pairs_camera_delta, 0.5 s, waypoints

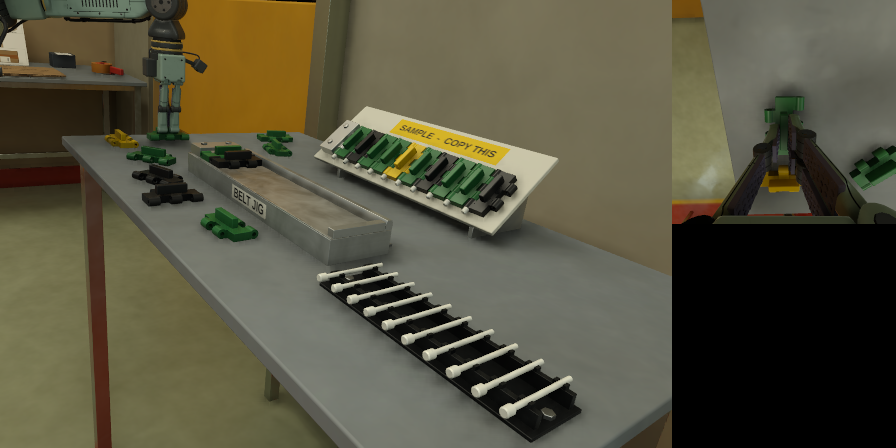R -370 -220 1164, -11 94 34, 56 34 -76, 9. Base. Camera 269, 11 -94 -34

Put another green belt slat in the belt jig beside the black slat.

position x=+39 y=-43 z=-60 rotation rx=-2.5 ry=+23.3 rz=+8.7 grip=-4 | base forward=+0 left=+0 turn_left=+0.0
